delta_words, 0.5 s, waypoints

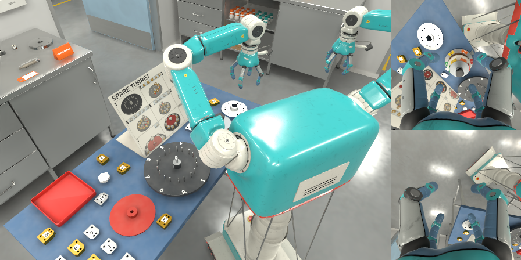R 591 640 1025, 0 100 0, -91 0 -40, 82, tips 0 -51 123, 45 0 123, 0 45 123, -45 0 123. L 188 624 920, -1 100 1, 89 1 -45, 85, tips 0 51 123, 47 0 123, 0 -47 123, -47 0 123. Base. Camera 908, -1 70 71, 100 2 0

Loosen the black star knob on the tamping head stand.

R right 0 tipaway 0 close 22t500516499i486500498m500486498r514500498 L left 47 down 46 near 25 cw 43 close 7t500495500i498500500m500502500r502500500 B500500500
